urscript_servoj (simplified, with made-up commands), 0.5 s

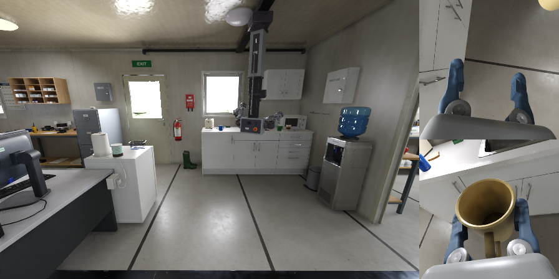R joints 119 17 70 135 38 53 154, 353 54 1055, 69 62 -37, 67 -75 0, 71. L joints 156 -6 -56 121 -68 -30 112, 346 298 1087, 34 -38 -86, -85 -51 -12, 72. Torso joints 481. Base. Camera -1977 -680 1425, 79 56 -24, 58 -82 0
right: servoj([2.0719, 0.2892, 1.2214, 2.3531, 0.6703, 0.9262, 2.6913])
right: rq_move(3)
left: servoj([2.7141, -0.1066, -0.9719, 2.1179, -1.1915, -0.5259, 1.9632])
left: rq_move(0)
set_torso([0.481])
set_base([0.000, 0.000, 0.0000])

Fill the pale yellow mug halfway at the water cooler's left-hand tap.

right: servoj([2.0728, 0.2969, 1.2200, 2.3567, 0.6651, 0.9241, 2.6837])
right: rq_move(35)
left: servoj([2.7137, -0.1093, -0.9692, 2.1202, -1.1914, -0.5231, 1.9649])
set_base([0.080, -0.054, -0.1561])
